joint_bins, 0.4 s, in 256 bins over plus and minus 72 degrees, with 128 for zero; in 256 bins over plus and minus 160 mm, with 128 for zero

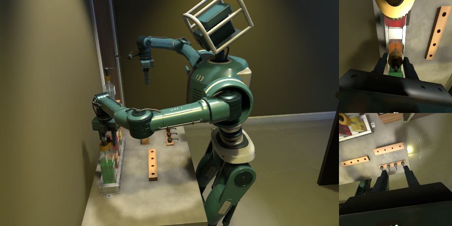R joints 127 79 -106 121 106 -103 43, 340 -344 329, 0 0 -100, 1 -100 0, 46. L joints 85 11 -89 71 85 -88 -43, 524 18 171, 0 -1 -100, -97 22 0, 42. Torso joints 445. Base. Camera 307 1064 821, -5 -89 -45, -100 8 -3

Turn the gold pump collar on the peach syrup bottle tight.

128 128 128 128 128 128 128 106 126 128 130 128 126 127 211 98 129 128 128 128
